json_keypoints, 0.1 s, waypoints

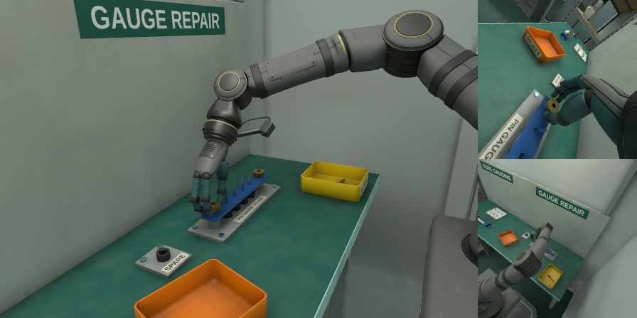R 524 109 856, 0 -1 -100, 1 100 -1, 30, tips 13 18 104, 20 61 105, 5 60 105. Base. Camera 199 552 1142, 48 -80 -35, -86 -51 -3
{"arm": {"points": [523.8, 110.0, 976.0, 524.1, 84.4, 856.2, 524.6, 134.1, 855.9], "thumb": [13.3, 18.3, 104.3], "index": [20.4, 61.0, 105.4], "middle": [5.0, 60.2, 105.2]}, "base": [0.0, 0.0, 0.000]}

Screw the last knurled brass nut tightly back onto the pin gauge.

{"arm": {"points": [523.9, 108.7, 975.0, 535.6, 87.2, 854.9, 512.0, 131.1, 855.1], "thumb": [13.1, 18.1, 104.3], "index": [20.4, 60.3, 105.4]}, "base": [0.1, -0.4, 0.000]}
